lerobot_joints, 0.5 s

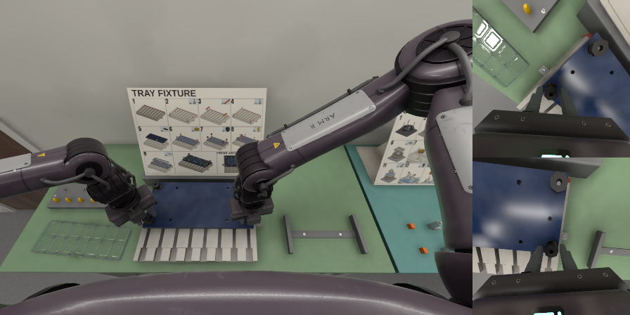R joints 104 11 -126 119 -54 -3 2, 326 -37 84, 0 0 -100, 18 -98 0, 34. L joints 87 72 -111 127 -71 -14 1, 328 279 84, -1 0 -100, 63 -78 0, 34. Torso joints 823. Base. Head 0 54. Camera 129 2 674, 58 0 -81, 0 -100 0
{"right_j1.pos": 104.3, "right_j2.pos": 11.1, "right_j3.pos": -126.2, "right_j4.pos": 118.6, "right_j5.pos": -54.2, "right_j6.pos": -2.5, "right_j7.pos": 1.6, "right_grip.pos": 31, "left_j1.pos": 87.2, "left_j2.pos": 72.3, "left_j3.pos": -111.0, "left_j4.pos": 126.8, "left_j5.pos": -71.1, "left_j6.pos": -14.4, "left_j7.pos": 0.9, "left_grip.pos": 31, "t1.pos": 823.2, "forward.pos": 0.0, "left.pos": 0.0, "turn_left.pos": 0.0, "pan.pos": 0.0, "tilt.pos": 54.0}

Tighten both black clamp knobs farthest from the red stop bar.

{"right_j1.pos": 112.5, "right_j2.pos": 4.9, "right_j3.pos": -133.8, "right_j4.pos": 119.7, "right_j5.pos": -43.4, "right_j6.pos": 1.5, "right_j7.pos": -61.8, "right_grip.pos": 31, "left_j1.pos": 85.8, "left_j2.pos": 72.4, "left_j3.pos": -109.2, "left_j4.pos": 126.8, "left_j5.pos": -71.9, "left_j6.pos": -14.4, "left_j7.pos": 68.9, "left_grip.pos": 31, "t1.pos": 821.9, "forward.pos": 0.0, "left.pos": 0.0, "turn_left.pos": 0.0, "pan.pos": 0.0, "tilt.pos": 54.0}
